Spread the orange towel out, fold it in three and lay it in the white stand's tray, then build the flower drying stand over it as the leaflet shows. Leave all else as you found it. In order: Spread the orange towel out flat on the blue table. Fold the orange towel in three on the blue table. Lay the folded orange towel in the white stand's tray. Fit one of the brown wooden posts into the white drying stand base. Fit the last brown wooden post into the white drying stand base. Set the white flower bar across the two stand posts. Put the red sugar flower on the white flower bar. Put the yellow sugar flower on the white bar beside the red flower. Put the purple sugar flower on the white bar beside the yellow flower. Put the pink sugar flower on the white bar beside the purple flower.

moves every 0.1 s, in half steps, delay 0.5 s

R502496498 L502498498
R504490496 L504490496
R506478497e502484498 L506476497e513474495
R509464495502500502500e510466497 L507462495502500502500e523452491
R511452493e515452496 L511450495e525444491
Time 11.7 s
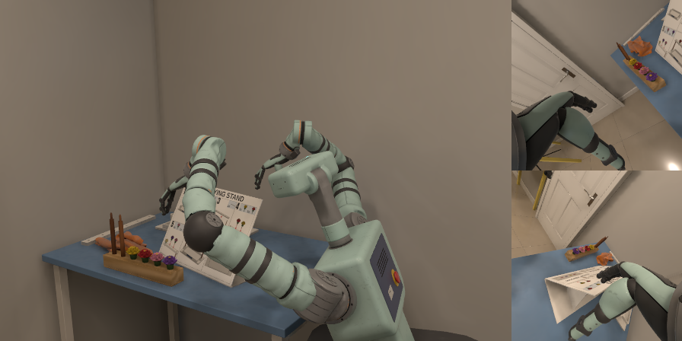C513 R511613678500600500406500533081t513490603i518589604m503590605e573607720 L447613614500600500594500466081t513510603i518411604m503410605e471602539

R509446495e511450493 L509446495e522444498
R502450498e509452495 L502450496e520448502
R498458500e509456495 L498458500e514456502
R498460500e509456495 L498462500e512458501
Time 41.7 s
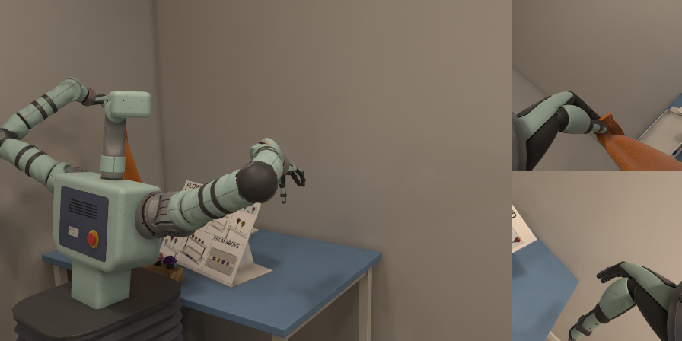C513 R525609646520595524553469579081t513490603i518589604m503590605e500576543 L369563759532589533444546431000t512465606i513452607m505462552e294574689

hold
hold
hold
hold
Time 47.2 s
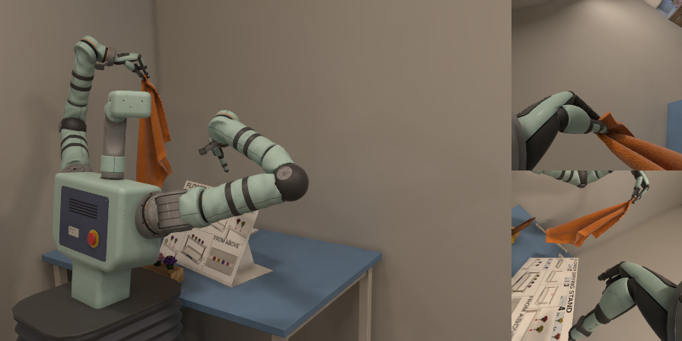C513 R471588664513589544461464585060t513489603i513588604m505536563e519584574 L404525729549582530418555483000t513465606i513452607m505462552e338568729

hold
R498498498
hold
hold
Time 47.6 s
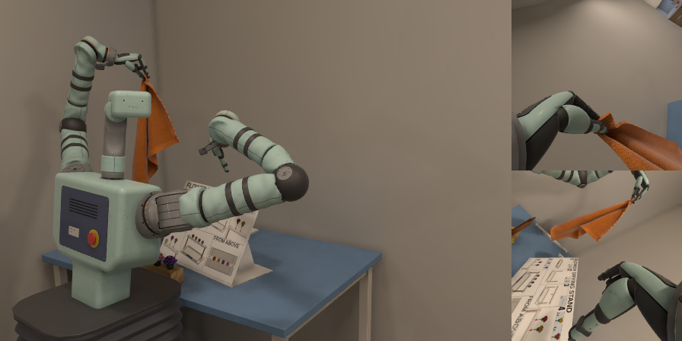C513 R471588665513589544461464585060t513489603i513588604m505536563e519584574 L404525729549582530418555483000t513465606i513452607m505462552e338568729

hold
B500498500
B500494501
B500487502
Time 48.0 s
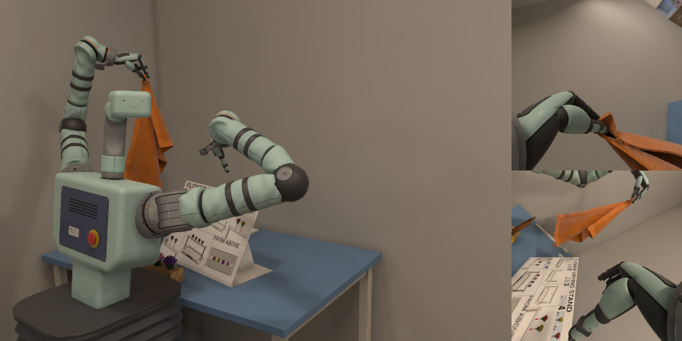C513 R471588664513589544461464585060t513489603i513588604m505536563e519584573 L404525729549582530418555483000t513465606i513452607m505462552e338568729

B500480503
B500474504
B500468505
B500463506
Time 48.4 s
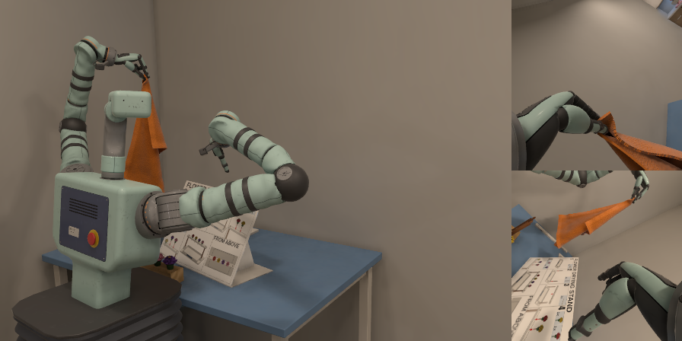C513 R471588664513589544461464585060t513489603i513588604m505536563e520584573 L404525729549582530419555483000t513465606i513452607m505462552e338568728

B501457507
B501452508
B501448509
L505496492 B500444509
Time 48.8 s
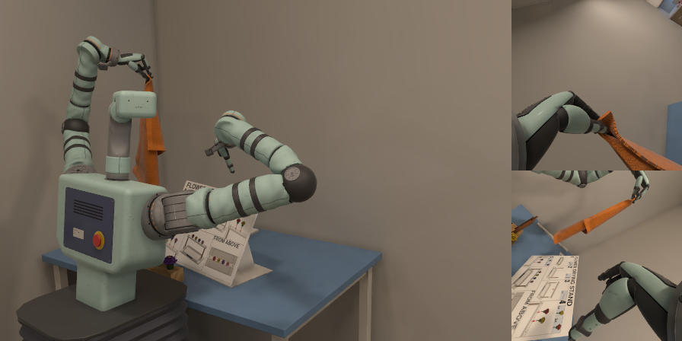C513 R478588659513589544460464584060t513489603i513588604m505536563e529584567 L410525723549582530419555482000t513465606i513452607m505462552e346568720

B500439509
B501436510
B501434511
B501432511
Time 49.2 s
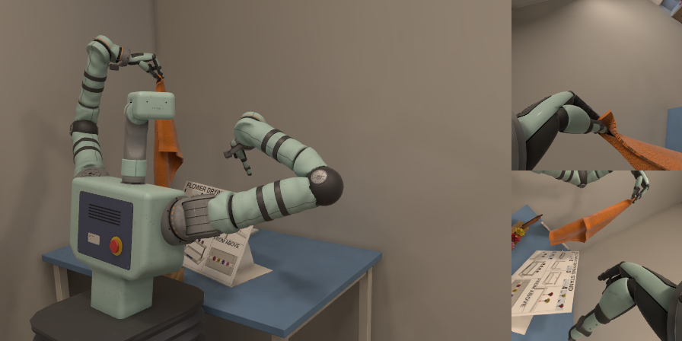C513 R492588648512589544458464583060t513489603i513588604m505536563e546584557 L423525711548582532419555480000t513465606i513452607m505462552e359568705

B501430511
B501429511
B501429511
B501429511
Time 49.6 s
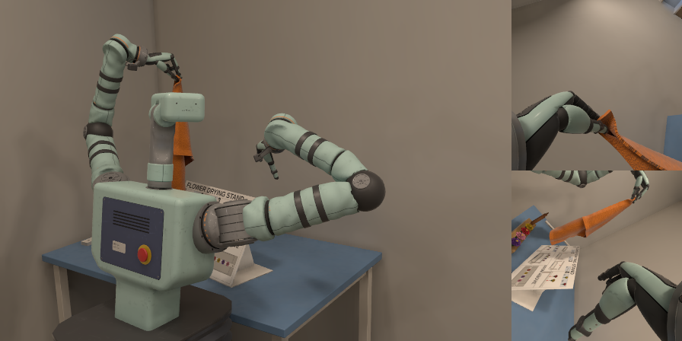C513 R512588633511589545456464582060t513489603i513588604m505536563e569584544 L441525694547582533420555478000t513465606i513452607m505462552e378568686

B501430511
B501431511
B501433511
B500436510
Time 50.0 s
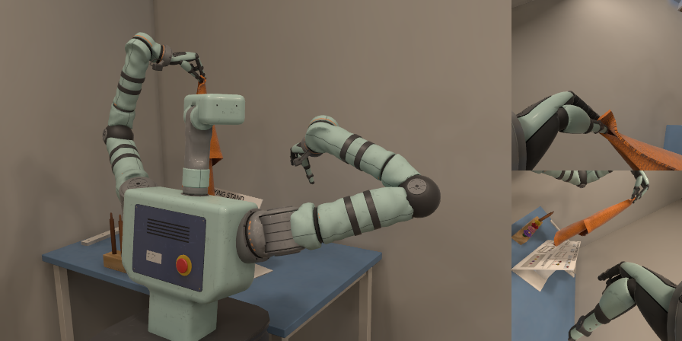C513 R536588618509589545453464580060t513489603i513588604m505536563e596584530 L463525676546582535421555475000t513465606i513452607m505462552e400568666

B500440509
B501443509
B501447509
B501451508
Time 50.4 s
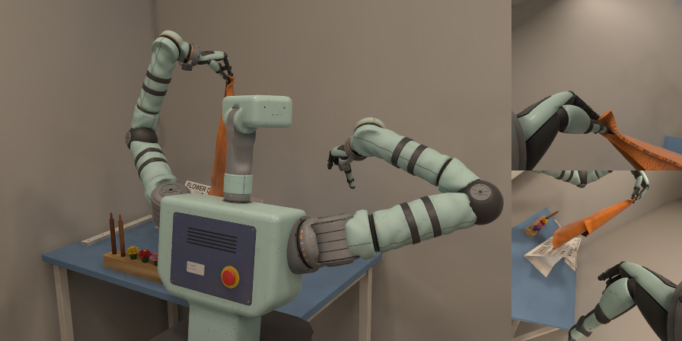C513 R560588603507589545450464579060t513489603i513588604m505536563e623584518 L485525658545582536421555472000t513465606i513452607m505462552e422568646

B500456507
B500461506
B500467505
B500473504
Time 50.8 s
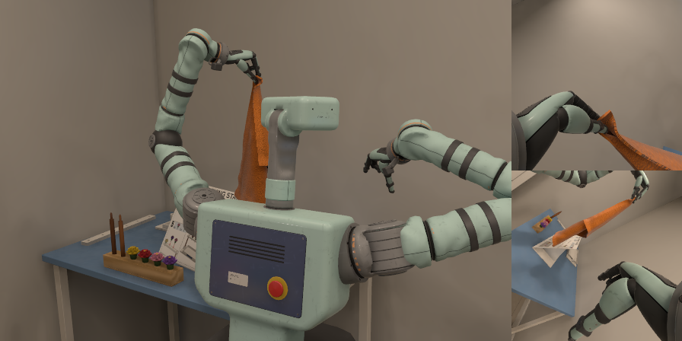C513 R581588590506589546448464577060t513489603i513588604m505536563e645584508 L504525643544582538422555470000t513465606i513452607m505462552e441568631

B500479504
B500485503
B500492501
B502497502
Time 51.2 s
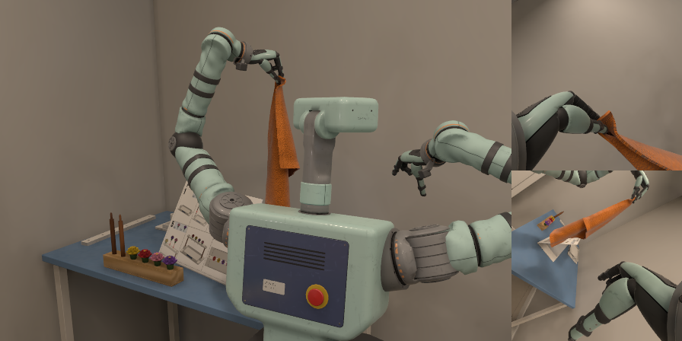C513 R596588582505589546446464576060t513489603i513588604m505536563e661584501 L519525633543582539423555468000t513465606i513452607m505462552e454568620

B506497509
B513493520
B522488532
B530484543
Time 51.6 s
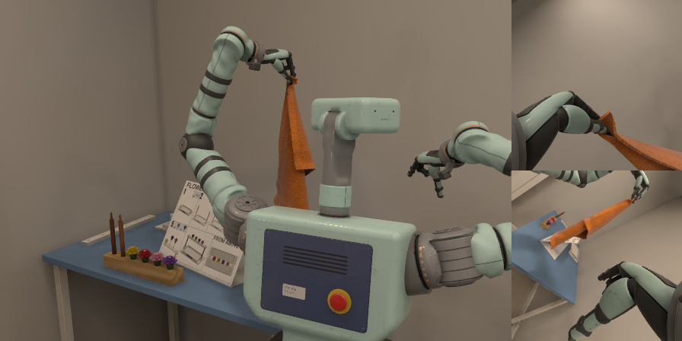C513 R603588579504589546445464576060t513489603i513588604m505536563e667584499 L525525629542582539423555467000t513465606i513452607m505462552e459568616

B536482553
B541479561
B546477567
B549476572
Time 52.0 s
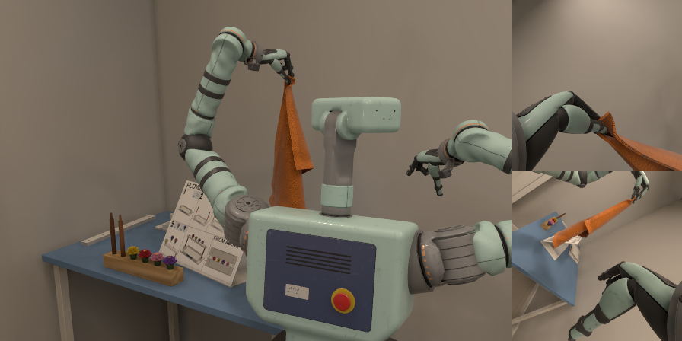C513 R602588584503589546442464573060t513489603i513588604m505536563e673584511 L521525631541581541425556464000t513465606i513452607m505462552e459568615

B551475575
B551475575
B550476573
B548477570
